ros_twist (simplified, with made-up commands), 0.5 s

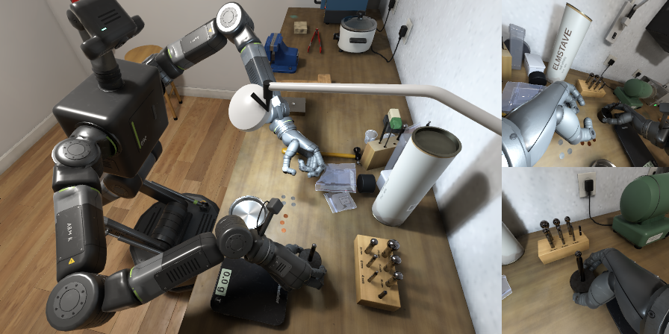R 648 -297 29, 42 48 -77, 76 -65 0, 49, tips 16 12 125, 24 76 125, 5 77 125, -10 43 56, -22 42 51. L 603 -119 124, -1 -91 -41, -100 1 0, 16, tips 17 -25 107, 17 -68 108, 6 -43 74, -10 -40 66, -21 -39 59. Camera 588 -556 658, -17 64 -75, 98 21 -5

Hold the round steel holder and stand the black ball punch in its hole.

right_twist: {linear: {x: 0.000, y: 0.000, z: -0.001}, angular: {x: 0.00, y: 0.00, z: 0.00}}
right_gripper: {position: 0.034}
right_thumb: {thumb_x: -0.007, thumb_y: -0.024, thumb_z: 0.005}
right_index: {index_x: 0.002, index_y: 0.011, index_z: 0.002}
right_middle: {middle_x: 0.001, middle_y: 0.013, middle_z: 0.004}
right_ring: {ring_x: 0.000, ring_y: 0.000, ring_z: 0.000}
right_little: {little_x: 0.000, little_y: 0.000, little_z: 0.000}
left_twist: {linear: {x: 0.000, y: -0.002, z: -0.002}, angular: {x: 0.00, y: 0.00, z: 0.00}}
left_gripper: {position: 0.016}
left_thumb: {thumb_x: 0.000, thumb_y: 0.000, thumb_z: 0.000}
left_index: {index_x: 0.000, index_y: 0.000, index_z: 0.000}
left_middle: {middle_x: 0.000, middle_y: 0.000, middle_z: 0.000}
left_ring: {ring_x: 0.000, ring_y: 0.000, ring_z: 0.000}
left_little: {little_x: 0.000, little_y: 0.000, little_z: 0.000}
